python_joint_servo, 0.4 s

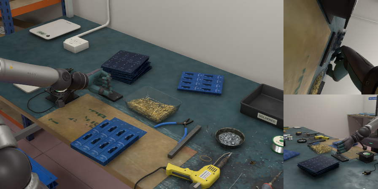R joints -79 60 -64 102 23 -4 -39, 620 203 31, 60 -65 -46, 70 71 -10, 4, tips 18 33 106, 18 61 108, 6 43 74, -10 41 66, -22 39 59. Torso joints 474. Base. Camera -263 -746 821, 63 57 -53, 67 -74 -1
arm.servo_j([-1.385, 1.043, -1.124, 1.782, 0.401, -0.069, -0.688])
arm.gripper.move(0.004)
arm.move_thumb(0.018, 0.033, 0.106)
arm.move_index(0.018, 0.061, 0.108)
arm.move_middle(0.006, 0.043, 0.074)
arm.move_ring(-0.010, 0.041, 0.066)
arm.move_little(-0.022, 0.039, 0.059)
torso.move(0.474)
base.move(0.000, 0.000, 0.000)

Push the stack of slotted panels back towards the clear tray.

arm.servo_j([-1.412, 0.996, -1.161, 1.785, 0.379, -0.028, -0.704])
arm.move_thumb(0.018, 0.033, 0.107)
arm.move_ring(-0.010, 0.041, 0.065)
arm.move_little(-0.021, 0.039, 0.059)
